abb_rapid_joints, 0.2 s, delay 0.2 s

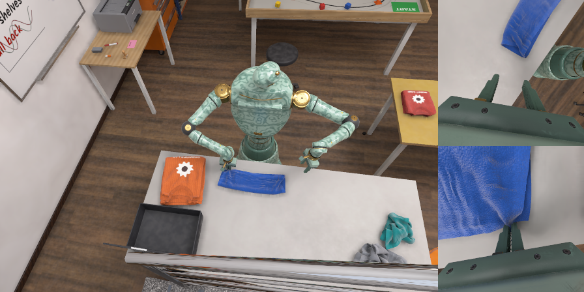R joints 77 42 -105 113 -140 84 53, 382 -171 18, 1 0 -100, 1 -100 0, 4. L joints 68 74 -57 121 124 -103 8, 407 307 221, 9 -23 -97, -93 -36 0, 50. Torso joints 342. Base. Camera 1257 91 1766, -50 -18 -85, -19 98 -9
T_ROB_R: MoveAbsJ [77.1,41.6,-104.7,112.9,-140.4,84.5,52.8], vmax, fine, tool0;
T_ROB_R: g_MoveTo 4.2;
T_ROB_L: MoveAbsJ [67.7,73.9,-56.7,121.1,124.2,-103.2,8.1], vmax, fine, tool0;
T_ROB_L: g_MoveTo 50.3;
Set_torso [342.0];
Set_base [0.0,0.0,0.0];

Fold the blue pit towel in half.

T_ROB_R: MoveAbsJ [79.2,42.0,-103.8,113.1,-138.3,86.1,51.0], vmax, fine, tool0;
T_ROB_R: g_MoveTo 0.0;
Set_base [0.0,-0.1,0.0];
